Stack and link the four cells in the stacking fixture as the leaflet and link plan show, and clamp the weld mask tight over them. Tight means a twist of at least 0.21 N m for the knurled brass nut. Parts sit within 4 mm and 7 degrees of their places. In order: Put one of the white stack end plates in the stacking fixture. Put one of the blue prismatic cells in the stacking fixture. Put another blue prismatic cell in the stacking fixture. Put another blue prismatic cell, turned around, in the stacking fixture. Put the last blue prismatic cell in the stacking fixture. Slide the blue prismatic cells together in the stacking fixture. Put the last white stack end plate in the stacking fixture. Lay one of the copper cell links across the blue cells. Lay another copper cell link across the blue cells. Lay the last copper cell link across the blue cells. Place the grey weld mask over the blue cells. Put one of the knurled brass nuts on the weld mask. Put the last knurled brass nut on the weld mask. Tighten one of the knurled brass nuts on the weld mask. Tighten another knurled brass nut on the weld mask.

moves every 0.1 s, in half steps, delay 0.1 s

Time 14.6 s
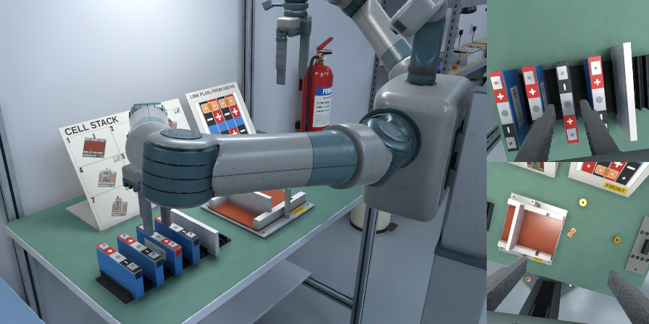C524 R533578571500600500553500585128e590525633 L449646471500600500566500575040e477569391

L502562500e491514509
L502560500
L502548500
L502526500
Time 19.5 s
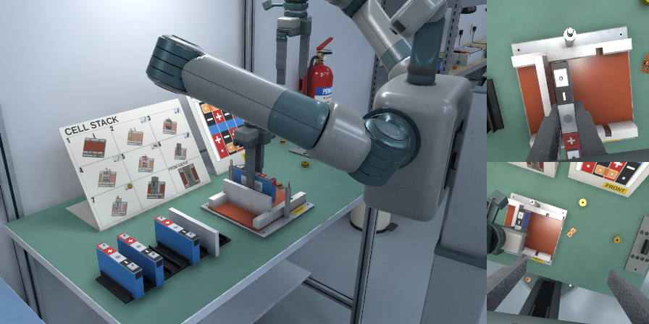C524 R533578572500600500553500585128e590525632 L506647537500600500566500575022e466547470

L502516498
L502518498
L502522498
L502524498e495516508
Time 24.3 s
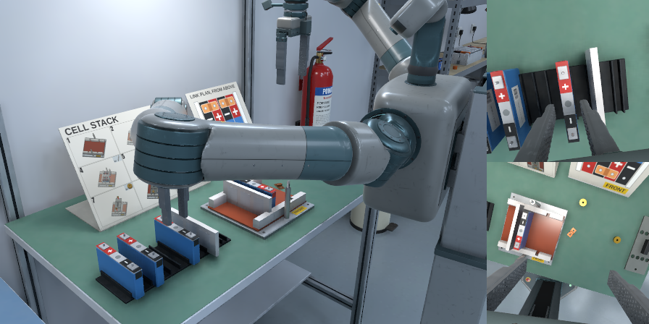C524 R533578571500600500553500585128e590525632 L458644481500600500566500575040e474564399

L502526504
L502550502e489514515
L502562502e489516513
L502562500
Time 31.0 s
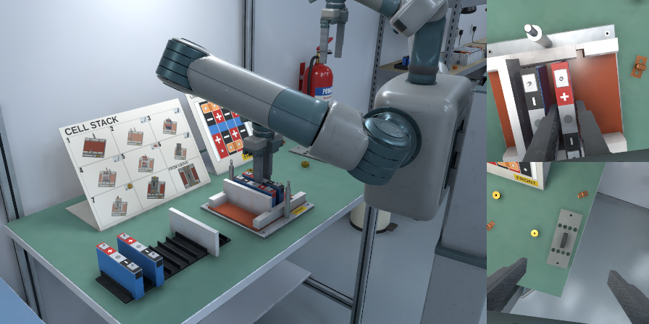C524 R575578648500600500553500585128e652546650 L513655544500600500566500575027e468551482

L500438496500498500500
L497398494500496500500e515440463
L484374478500480500500e518424437
L462370452500458500500e515424403
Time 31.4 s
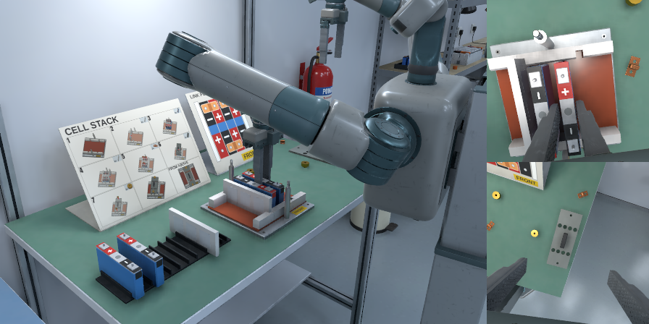C524 R575578648500600500553500585128e652546650 L512644544500600500565500576027e470541476

L437398422500430500513e508442372
L415440398500408500500e501468356
L402482382500392500500e498492349
L395506376500384500500e500508349
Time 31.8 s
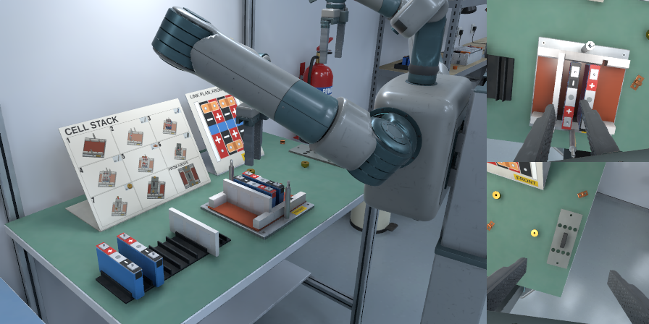C524 R575577648500600500553500585128e652546650 L498628528500600500518500598040e471534451

L393516374500382500500e506518352
L393518372498382500500e507536356
L393518372498382500500e507558356
L393518372498380500500e507582358
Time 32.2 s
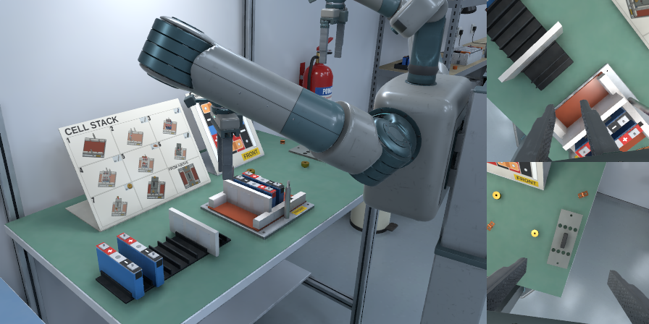C524 R575578648500600500553500585128e652547650 L479630506501600501448500586040e471540424

L391518371498380502500e512590367
L390520369498380502500e519592377
L392520369498382502500e528580392
L393520372498382502500e531578404
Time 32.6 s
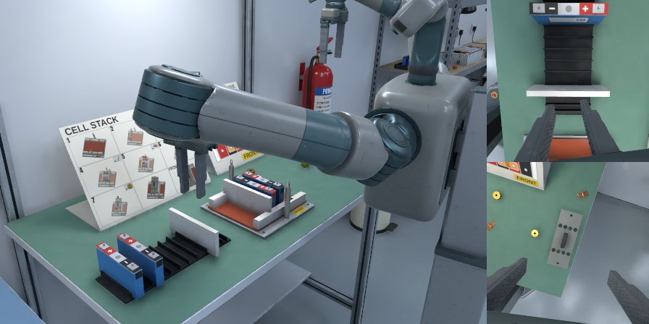C524 R575577648500600500553500585128e652546650 L463633487501600501407501538040e475555400

L391518371498380502500e531570421
L391518371498380502500e530558435
L395520376498384502500e527542450
L402522384496394502500e521530464
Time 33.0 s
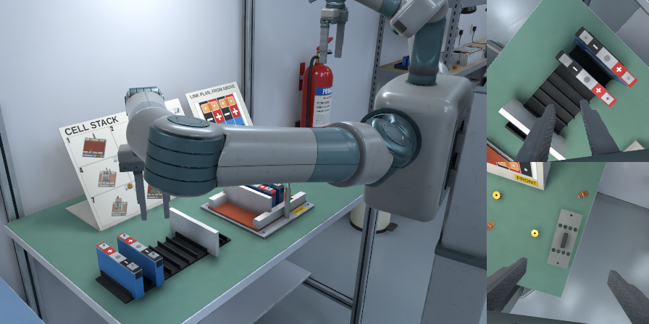C524 R575577648500600500553500585128e652546650 L443637465501600501406501466040e481566387

L424528409496416502500e514526475
L449536443498446502500e505528486
L477534472498474504500e498524496
L491520491
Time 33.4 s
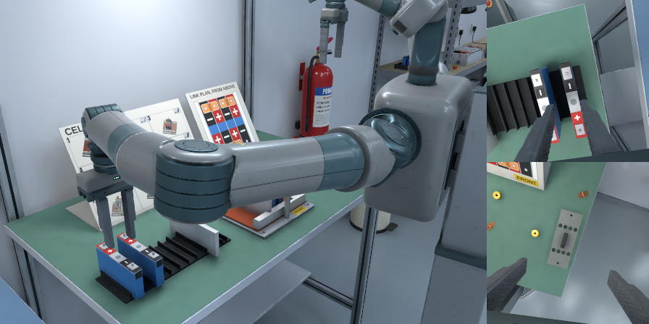C524 R575577648500600500553500585128e652546650 L431642451501600501432502427040e483572383

hold
hold
L502498500500500500500
hold
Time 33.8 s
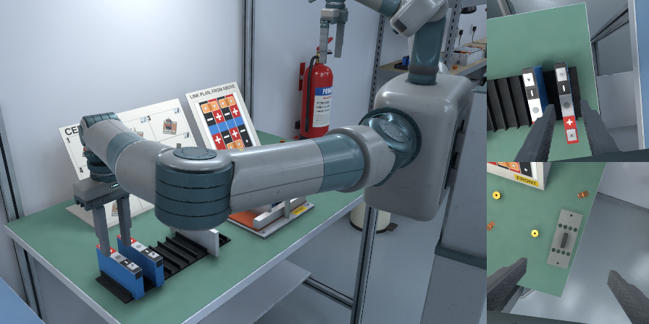C524 R575577648500600500553500585128e652546650 L430644450500600500433500426040e483572383

hold
L502512500
L502526502500498500500
L502550502
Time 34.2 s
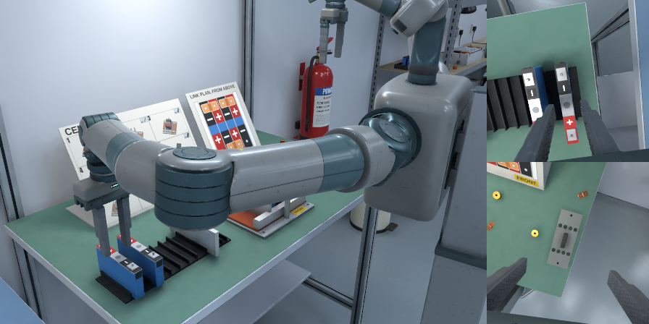C524 R575577648500600500553500585128e652546650 L430646450500600500433500425040e482573383

L500564500
L502562498
L502548500
L502526500
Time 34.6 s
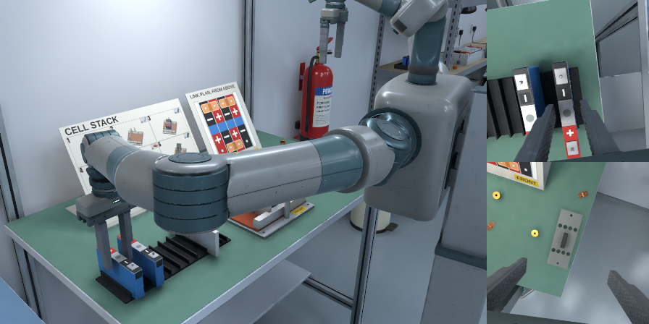C524 R575577648500600500553500585128e652546650 L430656450501600500434500425040e481575384

hold
hold
hold
L502498500500500500460
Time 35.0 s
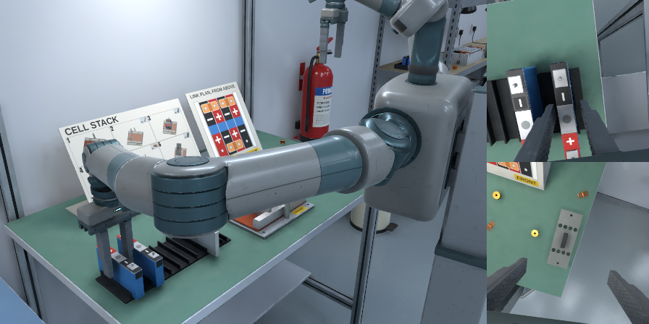C524 R575577648500600500553500585128e652546650 L430658450500600500434500425040e481576384

hold
hold
hold
hold
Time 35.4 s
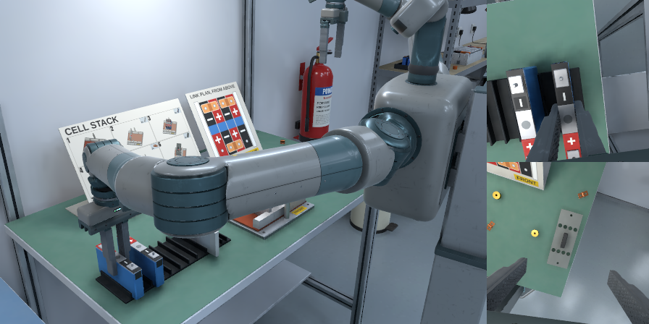C524 R575577648500600500553500585128e652546650 L430658450500600500434500425022e481576384

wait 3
L502498500
hold
hold
L502480500
L504460502
L504418504500502502500
L509382507500506502500e504466502
L524360524500522500500e501456508
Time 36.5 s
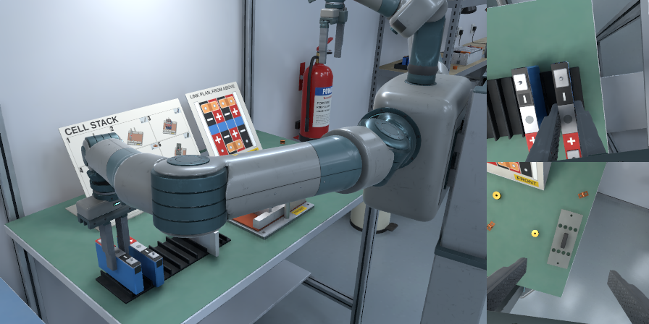C524 R574577648500600500553500585128e652546650 L430651451500600500433500425022e482573383

L544362546500540500500e494450520
L567390577500566500500e485454531
L585424598500586500500e476456544
L600456614500600500500e469458555
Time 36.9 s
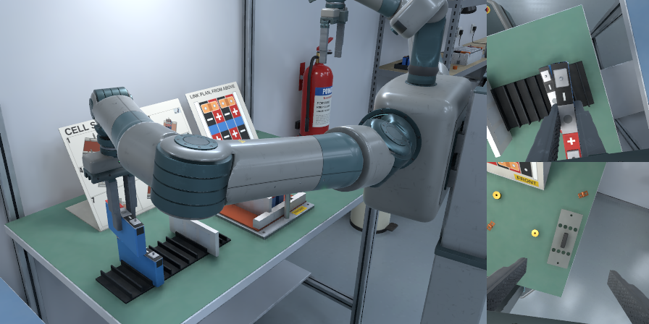C524 R575577648500600500553500585128e652546650 L440628462500600500412500452022e481566387

L606476618500606498500e464460565
L609486621500608498500e461460577
L609490621500608498500e458460588
L611490623500608498500e457458600
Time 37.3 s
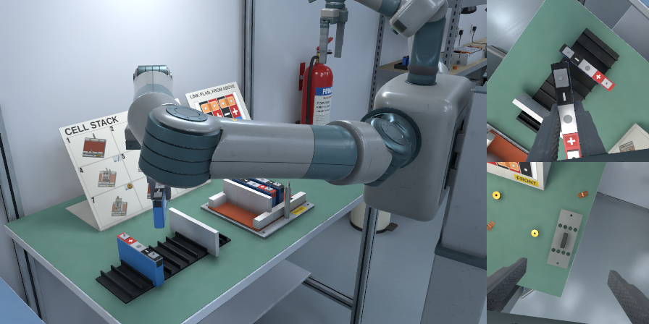C524 R575577648500600500553500585128e652546650 L458625483500600499401500515022e475559399

L609490623500608498500e457458613
L609492621500608498500e460462623
L609490621502608498500e464468631
L609492621502608498500e469470642
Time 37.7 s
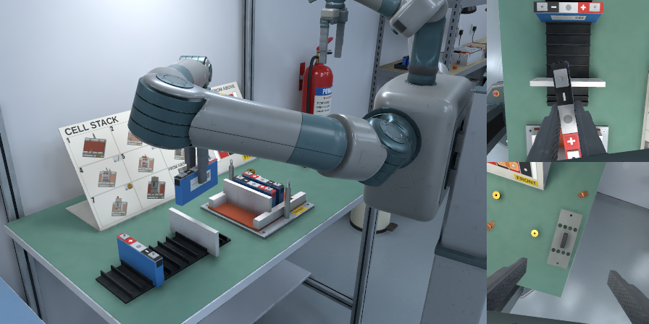C524 R575577648500600500553500585128e652547650 L475624501500600499425500566022e468552420

L609490623502608498500e474474650
L609492621500608500500e481478659
L609490621500608500500e491484664
L609494621500608498500e501492667
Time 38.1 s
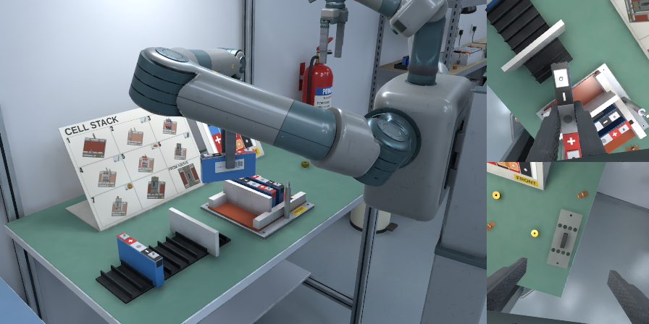C524 R575577648500600500553500585128e652546650 L493623522499600499481501598022e464547447

L608500618502608498500e509502666
L602526612502602498500e511522660
L593554601502592498500e512542650
L569588575500568498500e507564621
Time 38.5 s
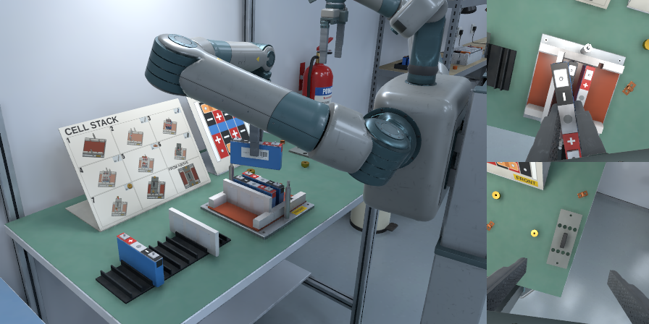C524 R575577648500600500553500585128e652546650 L511626543499600499544501590022e467549475

L546606548502544498500e502576589
L522596520502522500500e495568550
L512570505e494550526
L504536498e497526512
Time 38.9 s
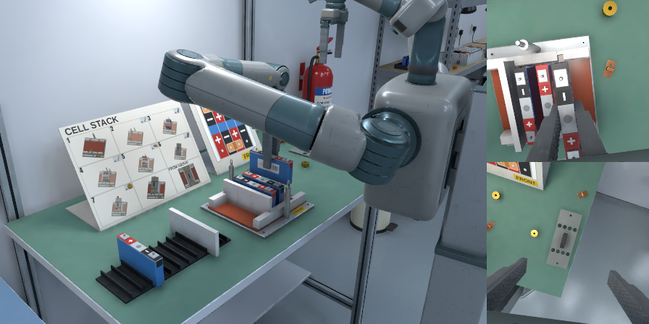C524 R575578648500600500553500585128e652546650 L519643552500600500566500575022e466560487

Le498514504
hold
hold
hold
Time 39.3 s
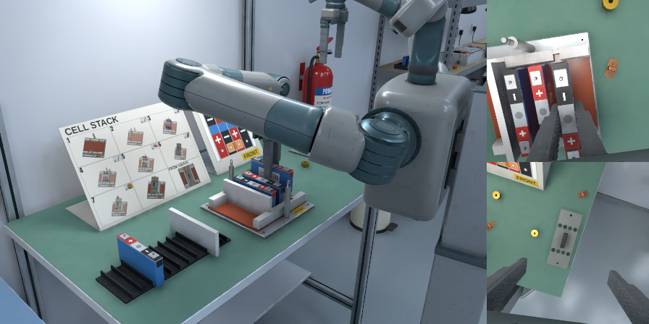C524 R575578648500600500553500585128e652546650 L519646552500600500566500575022e466562488

hold
hold
L500496496
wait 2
L500504496
L498512496
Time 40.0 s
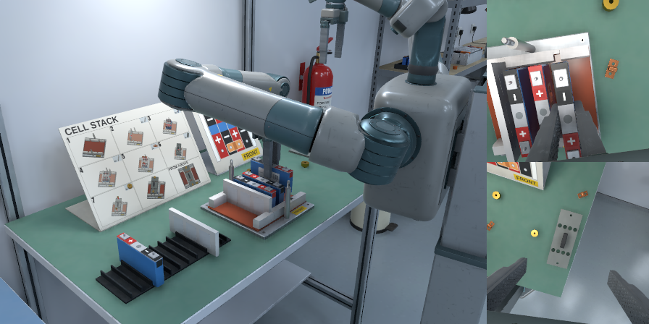C524 R575577648500600500553500585128e652546650 L519646552500600500566500575022e466562487

L498518496
L500518496
L502520496
L502522496e499514506
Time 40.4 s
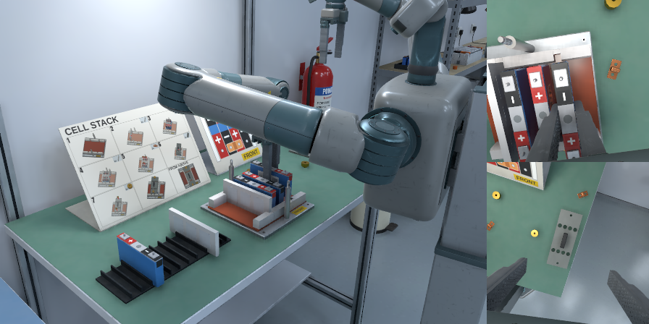C524 R575578648500600500553500585128e652546650 L519650551500600500566500575022e466565488

L500522496e499516506
L500518498e500510504
L500512498
L500506498
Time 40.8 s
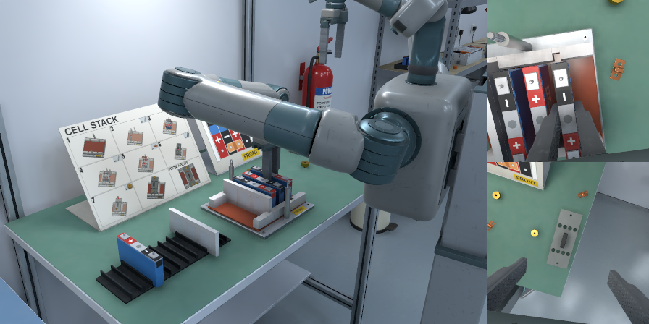C524 R575578648500600500553500585128e652546650 L519655551500600500566500575022e466567489

hold
hold
L502500496500500500510
L502500496500500500505
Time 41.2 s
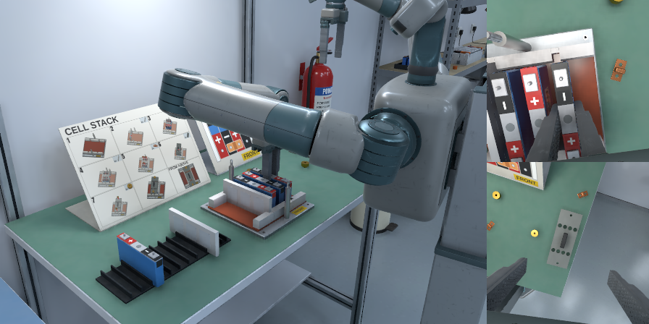C524 R575577648500600500553500585128e652546650 L519655551500600500566500575024e465567489

L500498496
L500482498
L500460498
L498420496500498500500
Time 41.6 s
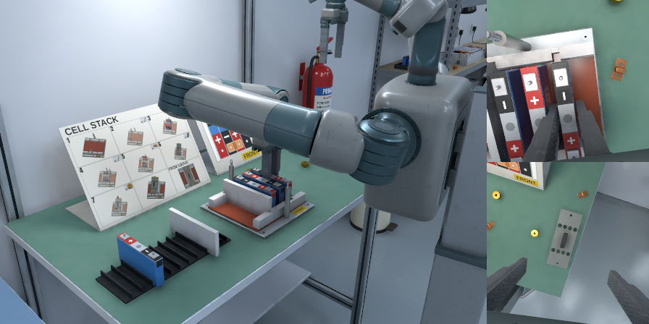C524 R575578648500600500553500585128e652546650 L519654551500600500566500575027e466566488

L493386489500492500500e507428470
L475370468500472500500e504416438
L455378442500446500513e499420407
L430418413500420500500e490446374
